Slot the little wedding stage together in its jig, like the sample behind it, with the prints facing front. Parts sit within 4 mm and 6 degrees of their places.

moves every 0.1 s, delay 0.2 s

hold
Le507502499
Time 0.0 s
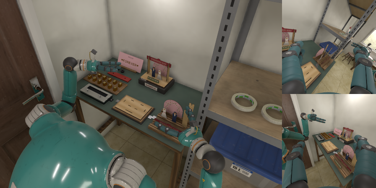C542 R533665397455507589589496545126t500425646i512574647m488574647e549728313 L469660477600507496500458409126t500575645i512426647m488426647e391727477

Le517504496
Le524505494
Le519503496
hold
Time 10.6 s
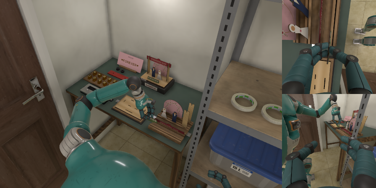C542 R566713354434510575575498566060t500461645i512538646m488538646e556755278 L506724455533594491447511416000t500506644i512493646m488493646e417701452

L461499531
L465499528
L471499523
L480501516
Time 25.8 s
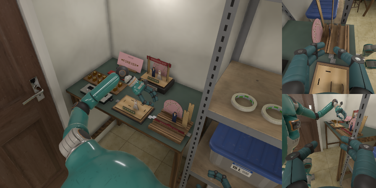C542 R566713355434510575575498566060t500461645i512538646m488538646e556755278 L521711465571564471455509411022t500520645i512481647m488481646e425710451

L538499482
L530499486
L521499490501500500500
L513499494
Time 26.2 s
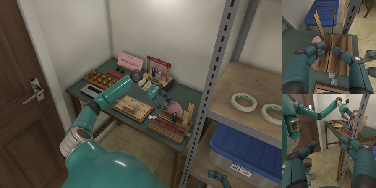C542 R566713354434510575575498566060t500461645i512538646m488538646e556755278 L539710457571564471455510411022t500520645i512481647m488481646e438710452

L508500497
L504500499
L502500499
L501500499
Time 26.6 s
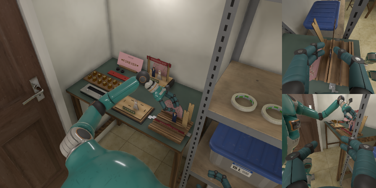C542 R566713354434510575575498566060t500461645i512538646m488538646e556755278 L545710455571564472455511411022t500520645i512481647m488481646e441709452

hold
hold
L501510500
L501521499i500501500
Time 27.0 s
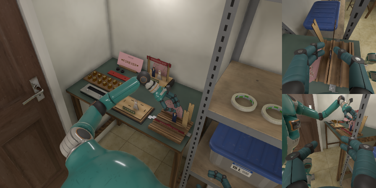C542 R566713354434510575575498566060t500461645i512538646m488538646e556755278 L545710455571564472455511411022t500520645i512481647m488481646e441709452

L501526499t500495499i500504499m500503499e493512495
L501526500t500497500i500504500m500503500e493511495
L500523501t500495499i500504499m500504499
L500519500t500488495i500510497m500510497
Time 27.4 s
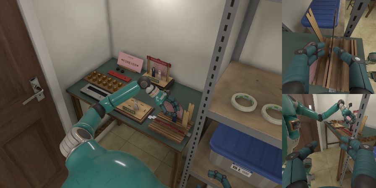C542 R566713354434510575575498566060t500461645i512538646m488538646e556755278 L545720454572564472455511411017t500517645i512484646m488483646e439714450

L500511500t500498500i500502500m500501500
Lt500494498i500505499m500504499
Lt500506503i500496502m500496502
Lt500501502i500501501m500501501
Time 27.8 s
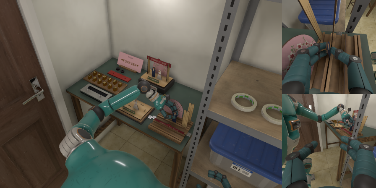C542 R566713354434510575575498566060t500461645i512538646m488538646e556755278 L545725454572564471455511411005t500511643i512489645m488488645e439717449

Lt500500502i500502501m500502501
Lt500497501i500504501
Lt500496500i500505500m500504500
Lt500495500i500505500m500504500
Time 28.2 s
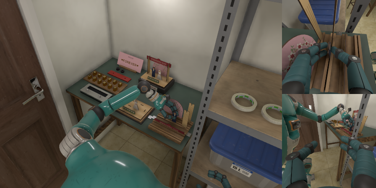C542 R566713354434510575575498566060t500461645i512538646m488538646e556755278 L545725454571564471455511411004t500511645i512490647m488489646e439717449

Lt500497500i500505500m500504501
Lt500501500i500501500m500504501
Lt500493497i500506497m500504498
Lt500480489i500515492m500513493
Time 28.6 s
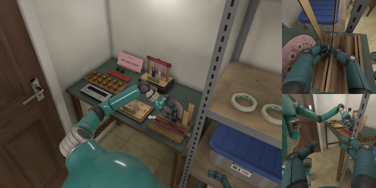C542 R566713354434510575575498566060t500461645i512538646m488538646e556755278 L545725454572564471455511411001t500510646i512492648m488492647e439717449

Lt500470481i500523487m500520488
L500499500t500469479i500525486m500522487
L500492500i500525485m500522487
L500483500
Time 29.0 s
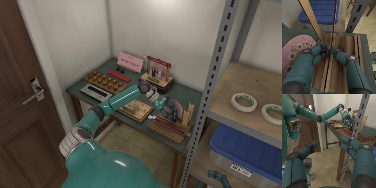C542 R566713354434510575575498566060t500461645i512538646m488538646e556755278 L545725454571564471455511411000t500507645i512494647m488494646e439716449

L499472500
L496464501
L488460506
L479461511499501500500
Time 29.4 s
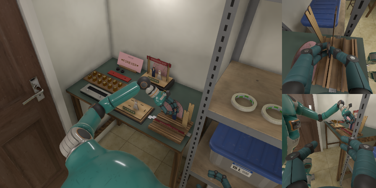C542 R566713354434510575575498566060t500461645i512538646m488538646e556755278 L545714455572564472455511411000t500507644i512494646m488494646e440711451

L468470516
L461482519
L457492521
L455497522499501501500
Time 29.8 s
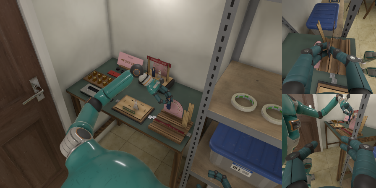C542 R566713354434510575575498566060t500461645i512538646m488538646e556755278 L532701461571564471455510411000t500507644i512494646m488494646e433704454

L455500523
L455500523
L455500522500501500500
L455501522
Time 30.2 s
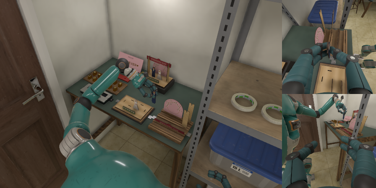C542 R566713354434510575575498566060t500461645i512538646m488538646e556755278 L512700471571564470454509412000t500507644i512494646m488494646e419703452

L456503522499501501500
L457506522
L461515520
L467525517500501501500
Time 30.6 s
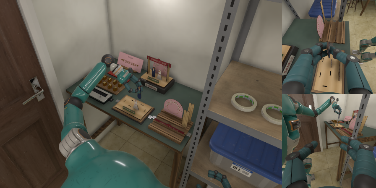C542 R566713354434510575575498566060t500461645i512538646m488538646e556755278 L492701481570564468453508412000t500507644i512494646m488494646e409701450

L478530512
L490530506t500471481m500523486
L497524502
L499516500
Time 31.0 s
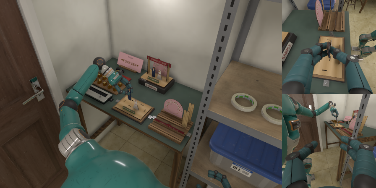C542 R566713354434510575575498566060t500461645i512538646m488538646e556755278 L481713486570564467452507413000t500507644i512494646m488494646e405704447

L500510500500500500500
L501507500
L501504500
L500502500
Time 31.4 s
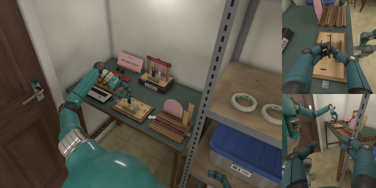C542 R566713354434510575575498566060t500461645i512538646m488538646e556755278 L481719486570564467452507413000t500507644i512494646m488494646e404707446

hold
L500501500
hold
hold
hold
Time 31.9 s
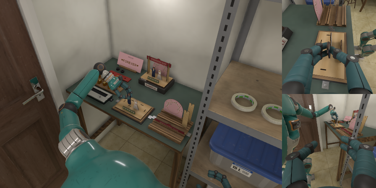C542 R566713354434510575575498566060t500461645i512538646m488538646e556755278 L481719486570564467452507413000t500507644i512494646m488494646e404707445

L500501499
L500502499500499499500
L500503499501498499500
L500503500501498499500
L500502500
L500503500500499499500
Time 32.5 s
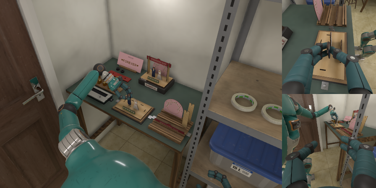C542 R566713354434510575575498566060t500461645i512538646m488538646e556755278 L481720486571563469454509412000t500507644i512494646m488494646e403708444

L500503500
hold
hold
L500500500
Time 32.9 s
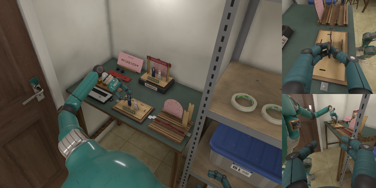C542 R566713354434510575575498566060t500461645i512538646m488538646e556755278 L481721486572563470455509411000t500507644i512494646m488494646e402709444

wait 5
L500501500
L500503500
L500504500
L500504500
L500505500
L500506500
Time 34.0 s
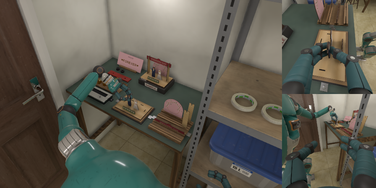C542 R566713354434510575575498566060t500461645i512538646m488538646e556755278 L481723486572563470455509411000t500507644i512494646m488494646e402710443

L500505500
L500504500
hold
hold
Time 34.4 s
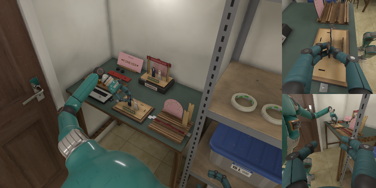C542 R566713354434510575575498566060t500461645i512538646m488538646e556755278 L481725486572563470455509411000t500507644i512494646m488494646e402711443

hold
hold
Lt500472482i500525485m500524485
hold
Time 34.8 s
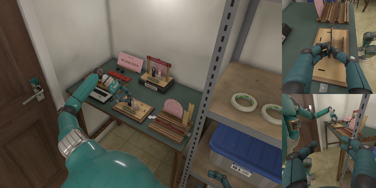C542 R566713354434510575575498566060t500461645i512538646m488538646e556755278 L481725486572563470455509411000t500507644i512494646m488494646e402711443

Lt500475485i500522488m500521488
Lt500489495i500510496m500509496
Lt500501500i500499500m500499500
Lt500502500i500498500m500498500
